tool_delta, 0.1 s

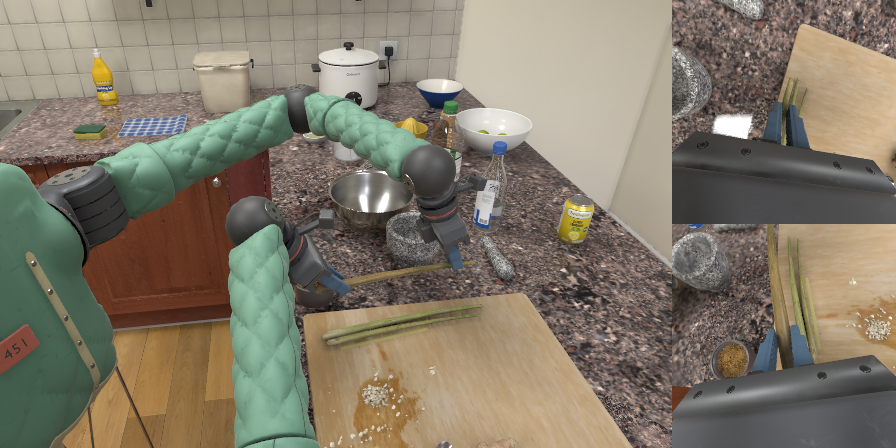R 3 572 698, 63 74 22, 33 0 -94, 19. L 221 570 761, 33 94 8, 21 0 -98, 8. Camera 712, 0 54 84, 100 1 0

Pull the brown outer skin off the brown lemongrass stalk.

R496500496500500500494 L500500500500500500498
